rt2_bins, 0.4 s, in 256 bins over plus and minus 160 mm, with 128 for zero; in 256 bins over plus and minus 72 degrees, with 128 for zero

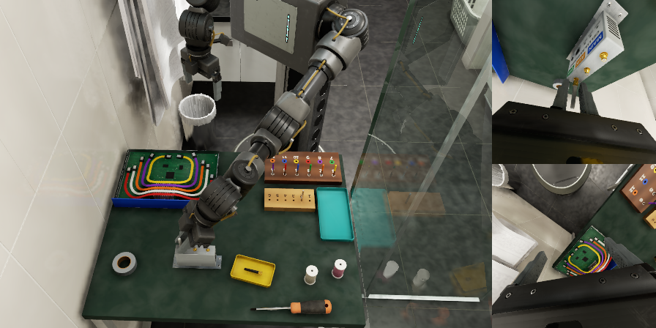R 456 12 236, 0 0 -100, 0 100 0, 110. L 818 278 91, 46 -30 -84, 55 83 0, 20. Camera 1111 763 1077, -47 -42 -77, -66 75 0

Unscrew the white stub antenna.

0 128 128 128 128 128 128 0 129 129 126 128 128 109 208
